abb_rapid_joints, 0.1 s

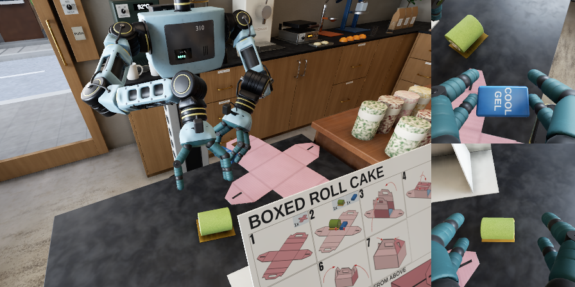R joints 60 31 -57 89 -152 83 -33, 656 -188 153, 64 -15 -76, -22 -98 1, 96, tips 19 -56 131, 19 56 131, -19 56 131, -19 -56 131. L joints 39 3 -37 88 -136 79 -113, 538 -78 110, 25 -61 -75, -92 -38 0, 59, tips 19 38 131, 19 -38 131, -19 -41 131, -19 41 131. Torso joints 727. Base. Camera 1009 -309 522, -74 32 -59, 43 90 -4
T_ROB_R: MoveAbsJ [60.3,30.6,-56.8,89.0,-151.6,83.3,-32.6], vmax, fine, tool0;
T_ROB_R: g_MoveTo 96.0;
T_ROB_R: Set_thumb [18.6,-56.4,131.1];
T_ROB_R: Set_index [18.6,55.8,131.0];
T_ROB_R: Set_middle [-18.6,55.8,131.0];
T_ROB_R: Set_ring [-18.6,-55.9,131.0];
T_ROB_L: MoveAbsJ [38.7,3.4,-36.8,88.0,-135.8,78.7,-113.5], vmax, fine, tool0;
T_ROB_L: g_MoveTo 59.5;
T_ROB_L: Set_thumb [18.6,38.1,131.1];
T_ROB_L: Set_index [18.6,-37.6,131.0];
T_ROB_L: Set_middle [-18.6,-41.3,131.3];
T_ROB_L: Set_ring [-18.6,41.3,131.3];
Set_torso [726.6];
Set_base [0.0,0.0,0.0];

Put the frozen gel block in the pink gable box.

T_ROB_R: MoveAbsJ [59.5,28.8,-61.9,83.7,-153.4,76.8,-29.2], vmax, fine, tool0;
T_ROB_R: g_MoveTo 96.6;
T_ROB_R: Set_thumb [18.6,-56.7,131.0];
T_ROB_R: Set_index [18.6,56.2,130.8];
T_ROB_R: Set_middle [-18.6,56.2,130.8];
T_ROB_R: Set_ring [-18.6,-56.2,130.8];
T_ROB_L: MoveAbsJ [37.8,12.6,-29.7,90.4,-125.4,83.1,-123.9], vmax, fine, tool0;
T_ROB_L: g_MoveTo 60.3;
T_ROB_L: Set_thumb [18.6,38.5,131.5];
T_ROB_L: Set_index [18.6,-38.3,131.4];
T_ROB_L: Set_middle [-18.6,-33.8,130.3];
T_ROB_L: Set_ring [-18.6,33.8,130.3];
